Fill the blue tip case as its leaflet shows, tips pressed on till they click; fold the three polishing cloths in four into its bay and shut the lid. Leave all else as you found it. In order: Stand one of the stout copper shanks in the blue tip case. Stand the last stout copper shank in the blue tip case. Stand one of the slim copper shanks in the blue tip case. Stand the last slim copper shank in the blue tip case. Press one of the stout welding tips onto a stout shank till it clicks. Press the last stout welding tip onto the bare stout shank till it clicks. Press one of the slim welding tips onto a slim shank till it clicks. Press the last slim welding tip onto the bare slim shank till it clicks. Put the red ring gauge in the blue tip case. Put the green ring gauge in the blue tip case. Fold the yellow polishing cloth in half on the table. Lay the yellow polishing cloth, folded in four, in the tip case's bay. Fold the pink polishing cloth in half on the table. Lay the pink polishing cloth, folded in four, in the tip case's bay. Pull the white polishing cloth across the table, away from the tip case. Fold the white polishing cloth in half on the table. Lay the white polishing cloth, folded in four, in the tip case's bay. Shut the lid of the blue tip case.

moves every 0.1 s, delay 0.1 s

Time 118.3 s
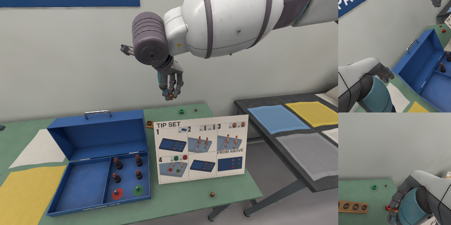C541 R499573359500600501554499584009t523540653i530570654m506570655e597494328 L362574299500600500473500404119t522514652i530370654m506370654e342518162 E490542

R469503467499486500500t500513496i500494498e482494505
R469503467499485501500t499511497i499495499m500493497e480495504
R469503467500485501500e479495504
R470504467500485500500t499512497i499495498e477496505
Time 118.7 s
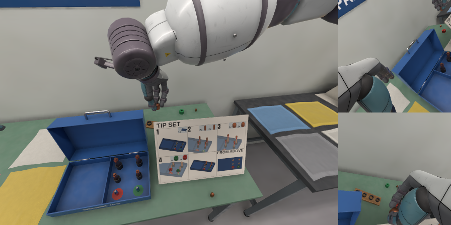C541 R486574345500600500535500594009t522540653i530570655m506570655e589492330 L362574299500600500473500404119t522514652i530370654m506370654e342518162 E490542

R470503467499485500500t500514496i500493497e476497505
R469506469499486501500m501493496e475500506
R469510472500486501500e471502506
R469517479500487500500
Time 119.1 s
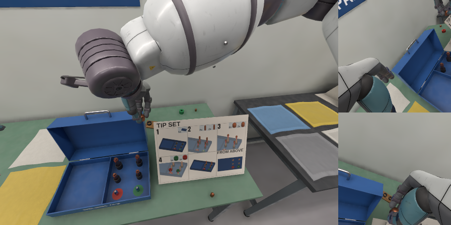C541 R471577330500600501512499599009t522540653i530570654m506570655e574491333 L362573299500600500473500404119t522514652i530370654m506370654e342518162 E490542

R468524484500488500500
R468529488501488500500
R468531489502488500500
R469531489502489500500
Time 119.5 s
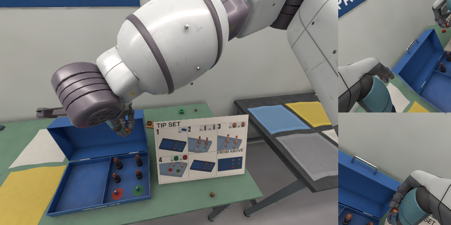C541 R460587325501600502496498600009t522540653i530570654m506570655e563495336 L362574299500600500473500404119t522514652i530370654m506370654e342518162 E490542

R469531489501489501500e467516506
R469531491501490501500
R471532493502491500500
R475534499502493500500
